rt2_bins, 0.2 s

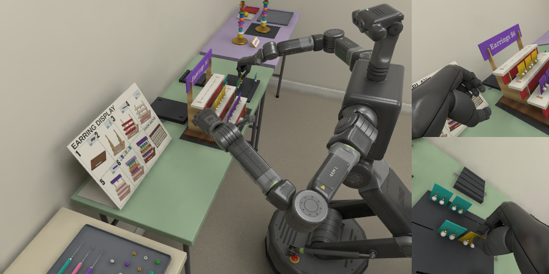R 627 -343 64, 17 1 -98, 98 -5 17, 0, tips 15 40 124, 17 52 126, 7 44 74, -10 40 65, -21 39 59. L 509 291 224, 30 -48 -82, -78 37 -50, 30, tips 15 -25 125, 21 -70 126, 4 -69 125, -13 -70 121, -28 -72 109. Base. Camera 106 1131 977, 34 -68 -66, -89 -45 0

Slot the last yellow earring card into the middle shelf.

0 128 128 150 128 128 128 255 128 130 128 128 126 127 128 128 127 128 128 127 128 128 127 128 128 128 128 128 128 173 128 128 128 128 128 128 128 128 128 128 128 128 128 128 128 128 128 128
